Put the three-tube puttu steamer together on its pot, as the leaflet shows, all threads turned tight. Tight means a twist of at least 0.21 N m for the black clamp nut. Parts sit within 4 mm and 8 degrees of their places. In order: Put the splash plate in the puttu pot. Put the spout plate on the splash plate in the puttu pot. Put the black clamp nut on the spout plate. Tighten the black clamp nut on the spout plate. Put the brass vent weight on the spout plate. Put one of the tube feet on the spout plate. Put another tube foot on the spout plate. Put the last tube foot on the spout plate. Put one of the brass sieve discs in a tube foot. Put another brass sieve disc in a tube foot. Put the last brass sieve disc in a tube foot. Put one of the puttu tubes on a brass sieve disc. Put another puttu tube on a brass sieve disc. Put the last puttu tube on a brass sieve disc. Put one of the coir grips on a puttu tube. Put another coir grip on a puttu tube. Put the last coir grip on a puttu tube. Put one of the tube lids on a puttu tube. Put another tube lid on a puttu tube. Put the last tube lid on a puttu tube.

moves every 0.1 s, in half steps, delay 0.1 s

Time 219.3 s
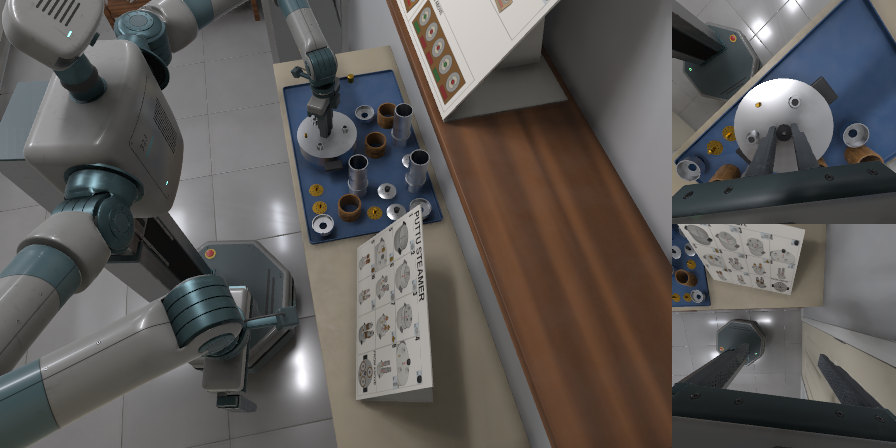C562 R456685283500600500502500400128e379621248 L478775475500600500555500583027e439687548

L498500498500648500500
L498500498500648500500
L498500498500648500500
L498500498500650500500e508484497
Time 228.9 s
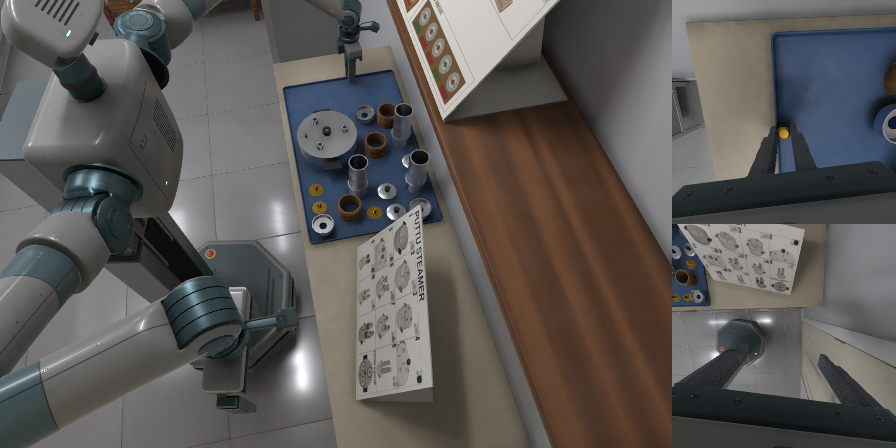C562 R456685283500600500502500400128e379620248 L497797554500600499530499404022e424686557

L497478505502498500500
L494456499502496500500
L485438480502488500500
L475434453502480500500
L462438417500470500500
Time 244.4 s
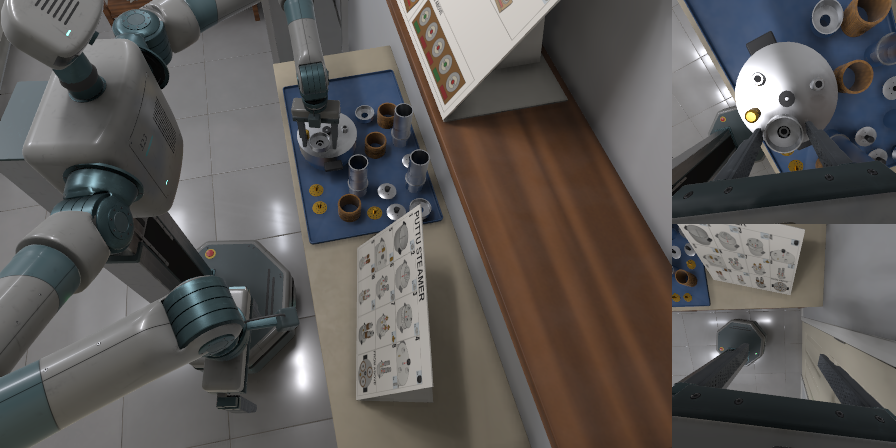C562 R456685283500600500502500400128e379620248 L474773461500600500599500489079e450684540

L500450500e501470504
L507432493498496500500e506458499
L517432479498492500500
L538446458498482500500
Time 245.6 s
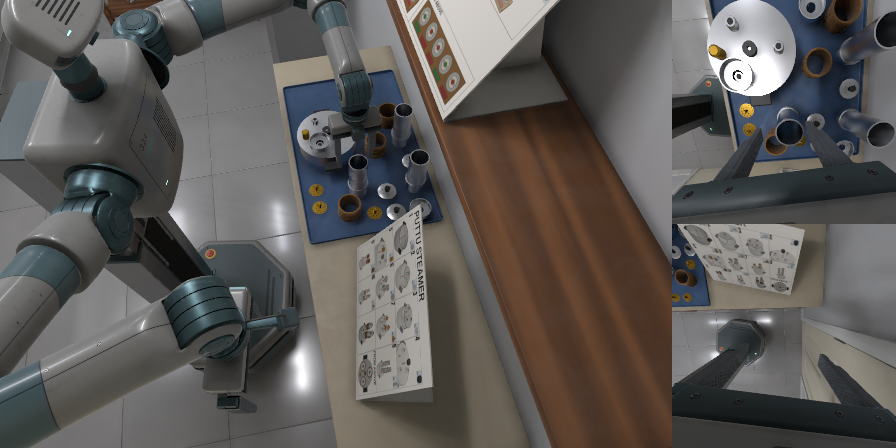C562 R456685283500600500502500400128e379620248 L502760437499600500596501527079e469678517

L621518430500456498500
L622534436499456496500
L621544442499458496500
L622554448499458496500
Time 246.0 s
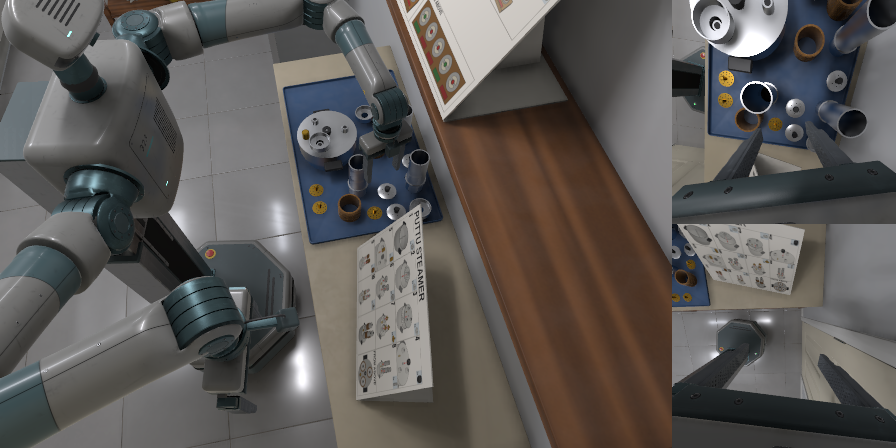C562 R456685283500600500502500400128e378620248 L521763426499600500587501550079e478680500

L618560453499460496500
L610564462499464496500
L594566468501470496500
L574566479501476496500
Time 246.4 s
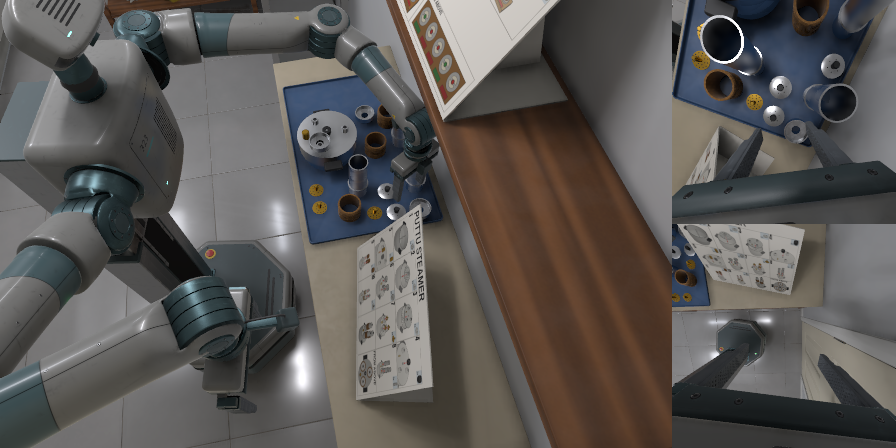C562 R456685283500600500502500400128e378620248 L539772418499600500574501567079e482687482

L553564488501484496500
L532556495499490496500
L518548501
L507534503
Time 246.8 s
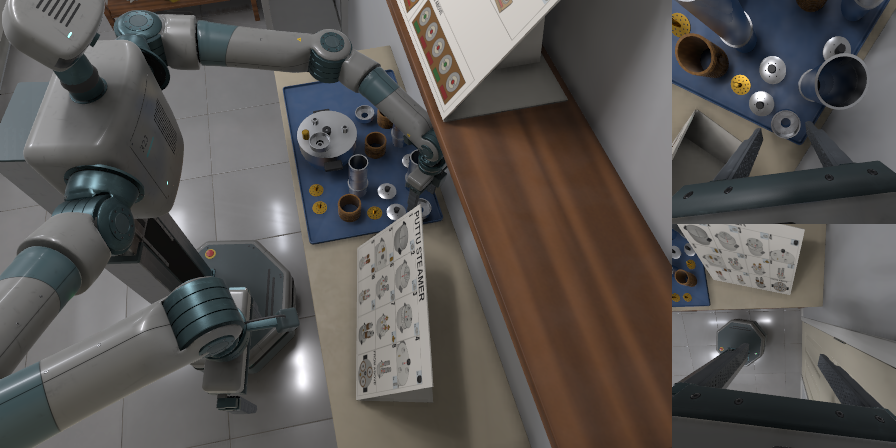C562 R456685283500600500502500400128e378620248 L548783415500600500568500574079e483695467

L503524504
L500512502
L498506502
hold
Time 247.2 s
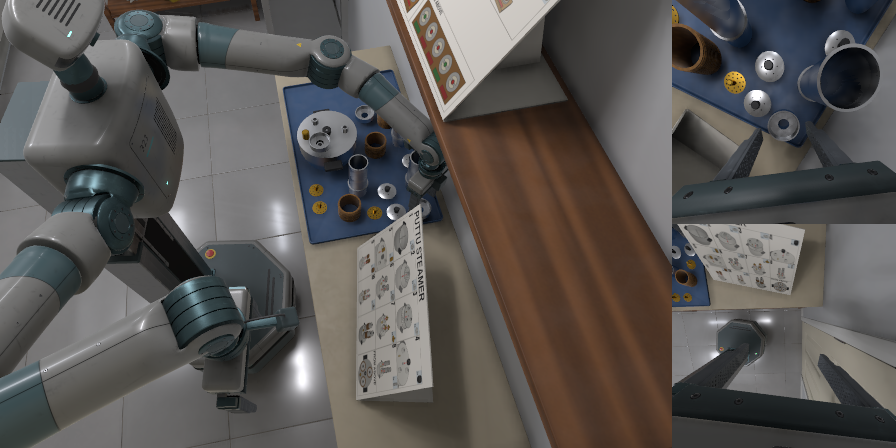C562 R456685283500600500502500400128e378620248 L549786415500600500568500574079e483697466

hold
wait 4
L497496505
hold
hold
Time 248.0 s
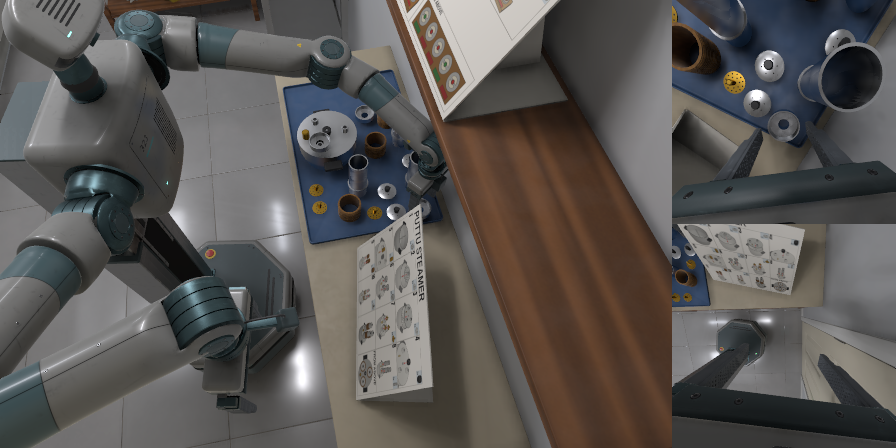C562 R456685283500600500502500400128e378620248 L549786415501600500568500574079e483697466

hold
hold
L496526503500498500500
L494550503500498502500
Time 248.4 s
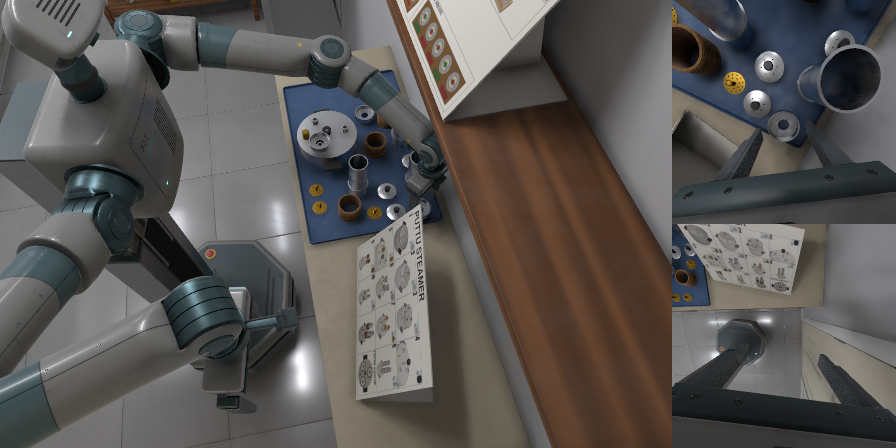C562 R456685283500600500502500400128e378620248 L549787416501600500568500574079e483697466

L494562503
L496554503
L498532502
L496516503
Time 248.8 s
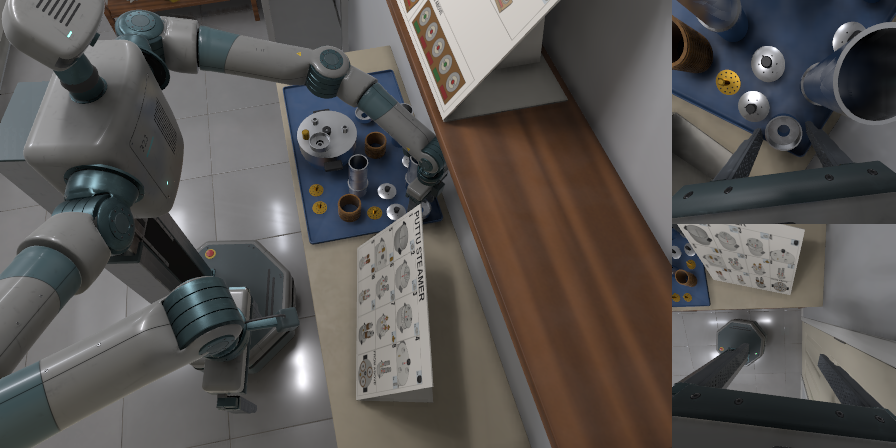C562 R456685283500600500502500400128e378620248 L549795416499600500567501574079e482702463

hold
hold
hold
hold
L498498502500500500472
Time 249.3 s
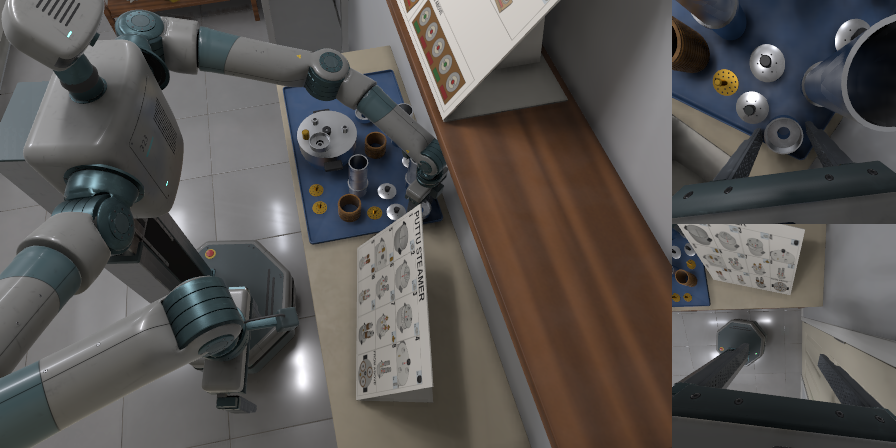C562 R456685283500600500502500400128e378620248 L548796416500600500567500574079e481703462

hold
hold
L496498503
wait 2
L496476503500500498500
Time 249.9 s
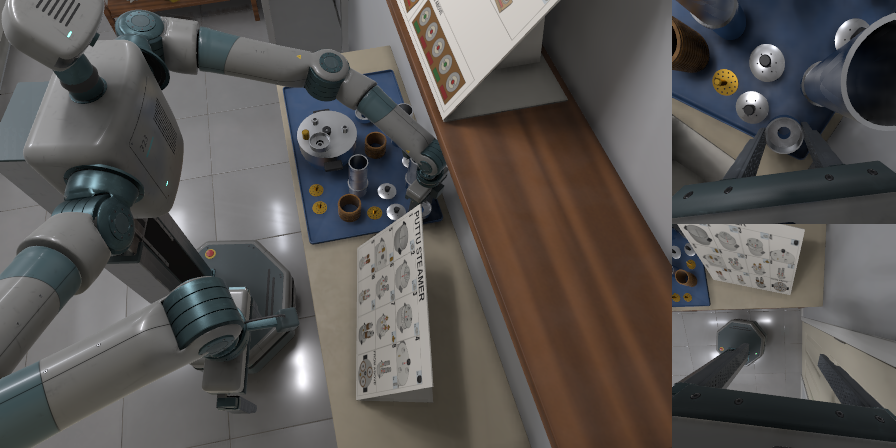C562 R456685283500600500502500400128e378620248 L549796416500600500567500574064e481703462

L496452503
L493418507
L488394514
L481374519
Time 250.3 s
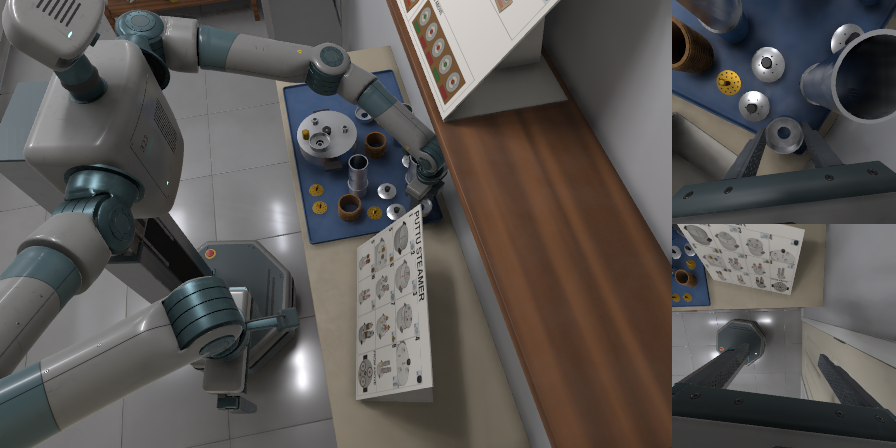C562 R456685283500600500502500400128e378620248 L548789416501600500567499574064e483697468

L477364525
L474362528500498502500
L470368531
L463392538
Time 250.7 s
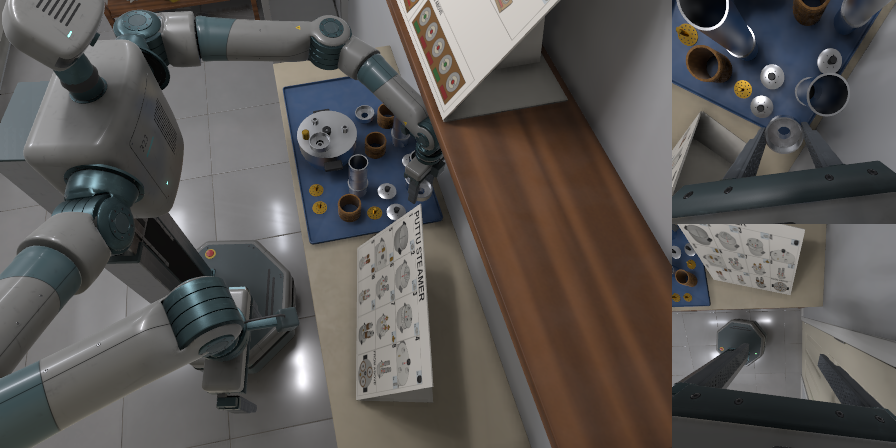C562 R456685283500600500502500400128e378620248 L545769419501600500567499574064e483685479

L457420549500498502500
L437454570500496502500
L422476588
L410492602500494502500e457488625
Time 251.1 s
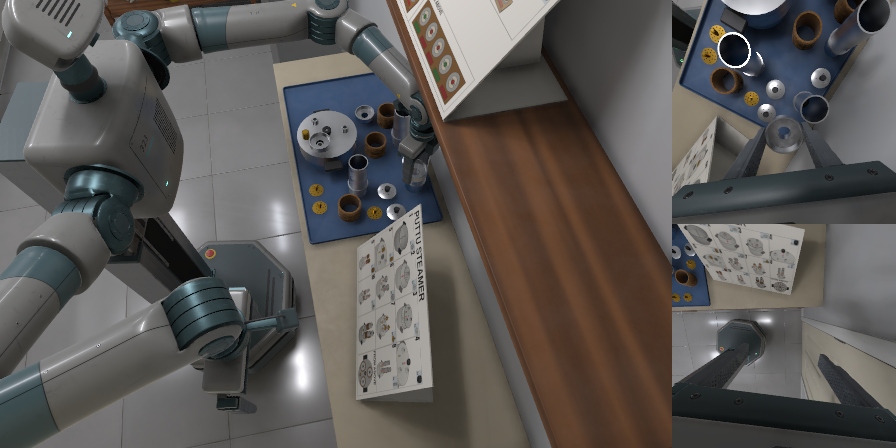C562 R456685283500600500502500400128e378620248 L540757425501600500566499575064e482679488

L403498609e448488631
L401504609498494502500
L399508610
L401508609500494502500
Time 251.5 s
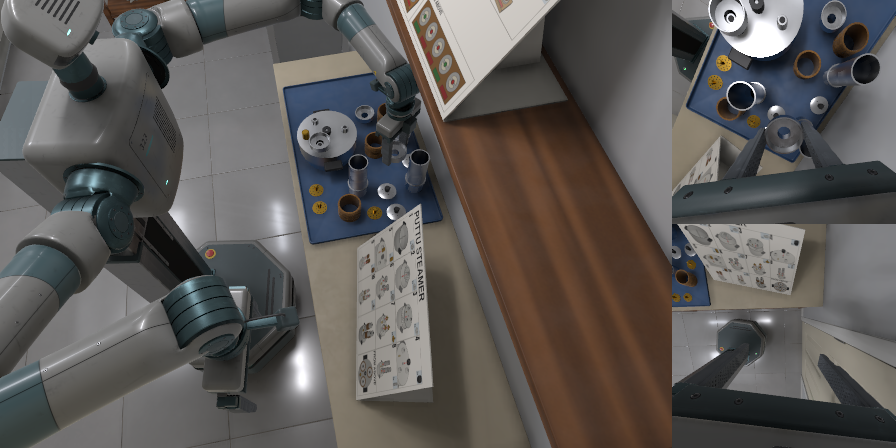C562 R456685283500600500502500400128e378620248 L526757441501600500564499577064e474677509

L401508611500494502500
L401510611500494502500
L401510609
L408510602500496502500
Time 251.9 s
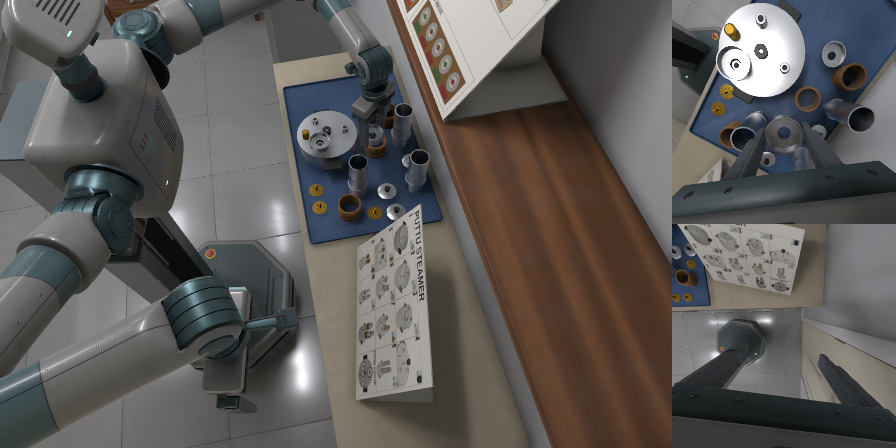C562 R456685283500600500502501400128e378620248 L509758460501600500561499579064e459678532

L414510593500496502500e419498582
L430516577500496502500
L444524561
L463530540
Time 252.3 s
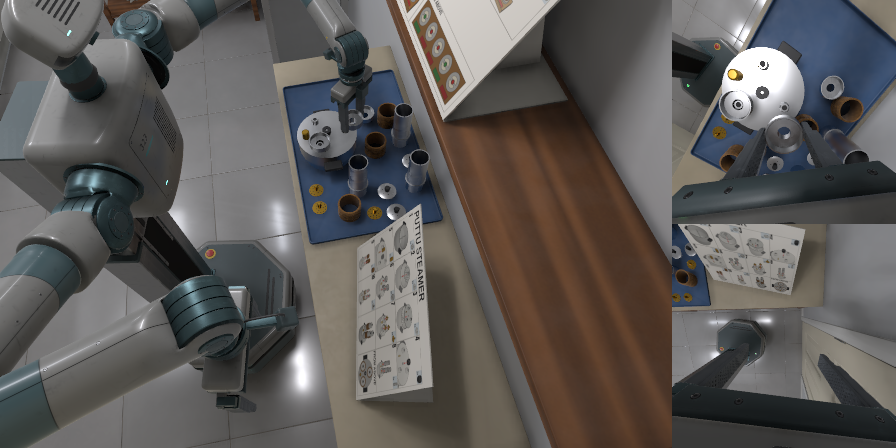C562 R456685283500600500502500400128e378620248 L497760473501600500560500580064e449678541

L477534524500498500500
L489530510
L495522505
hold
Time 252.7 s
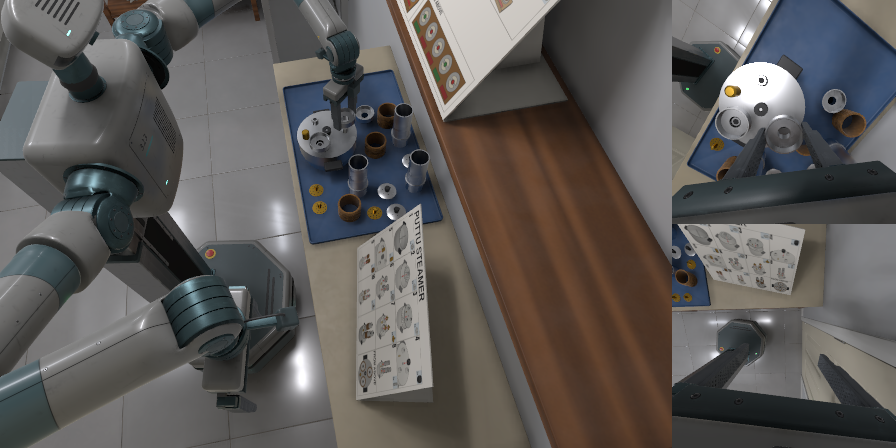C562 R456685283500600500502500400128e379620248 L493766478500600500559500581064e444680545

L498504500
hold
hold
hold
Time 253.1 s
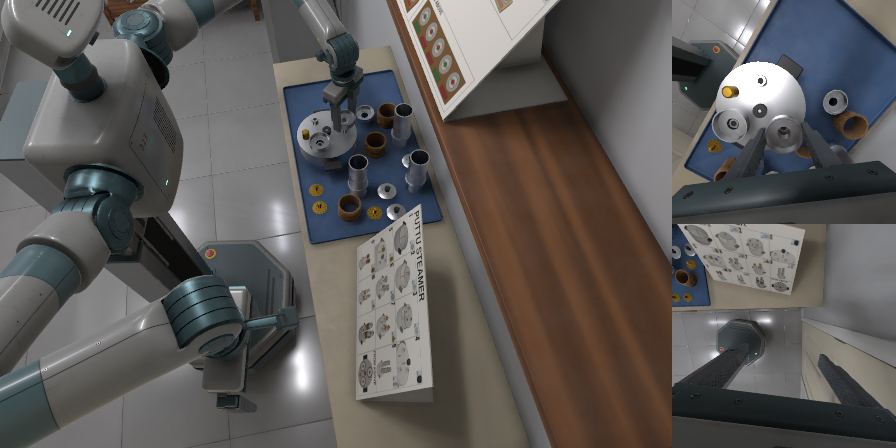C562 R456685283500600500502500400128e379620248 L493767478500600500559500581064e444681545

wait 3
L498500498
hold
hold
L498498500
hold
hold
L498500502
L498502502
L499506504
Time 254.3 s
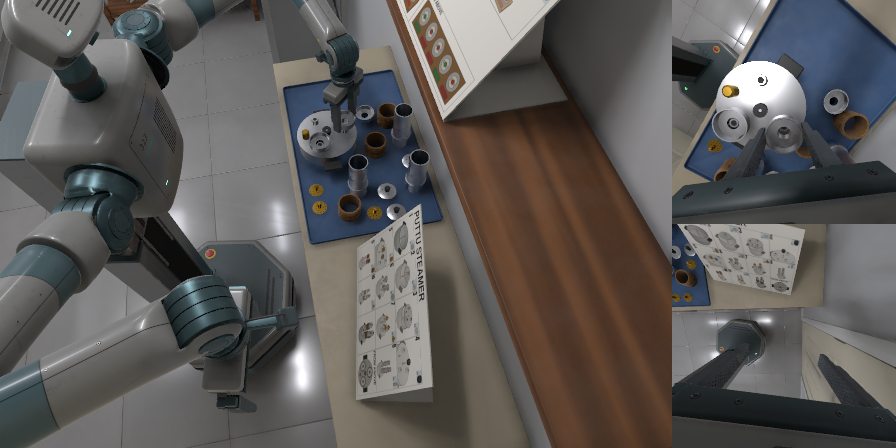C562 R456685283500600500502500400128e379620248 L493767477500600500559500581064e444681545

L498510502
L498512502
L498512500
L498510500
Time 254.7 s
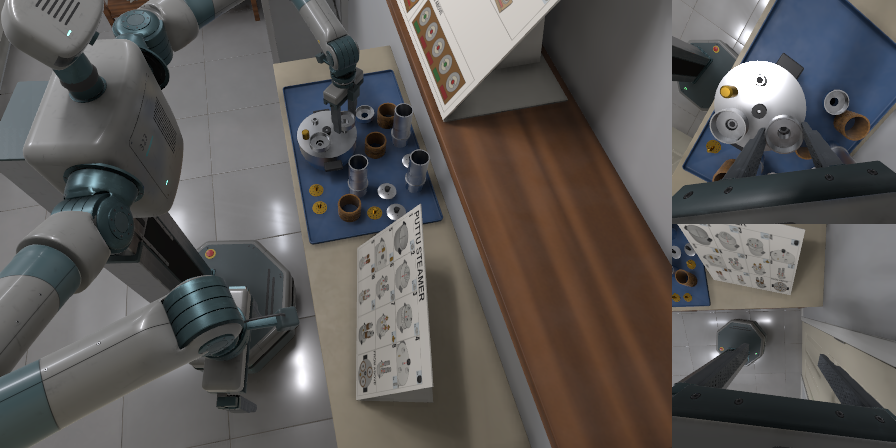C562 R456685283500600500502500400128e379620248 L493769478500600500559500581064e444682545

L498510500
L498510502
L498510502
L498510502
